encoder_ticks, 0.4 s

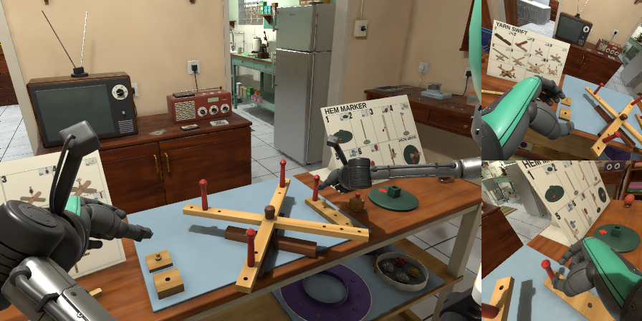R joints -3 31 -25 95 -30 -71 150, 454 -364 90, 72 -6 -70, -7 -100 1, 15, tips 15 26 124, 15 68 125, 6 44 74, -10 40 66, -22 39 59. L joints -1 22 20 108 69 -73 15, 443 263 284, 7 -79 -62, -100 -9 0, 48, tips 15 -15 124, 21 -78 125, 4 -78 125, -12 -79 122, -27 -81 109. Torso joints 429. Base. Camera 62 443 552, 61 -68 -40, -75 -66 -2
2018,2405,1769,3124,1703,1237,3753,15,15,26,124,15,68,125,6,44,74,-10,40,66,-22,39,59,2033,2299,2277,3275,2839,1213,2216,48,15,-15,124,21,-78,125,4,-78,125,-12,-79,122,-27,-81,109,429,0,0,2048

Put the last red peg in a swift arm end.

2027,2397,1766,3103,1699,1246,3757,14,15,26,124,15,68,125,6,44,74,-10,41,65,-22,39,59,2034,2299,2277,3274,2839,1213,2215,48,15,-15,124,21,-78,125,4,-78,125,-12,-78,122,-27,-81,109,429,0,0,2048
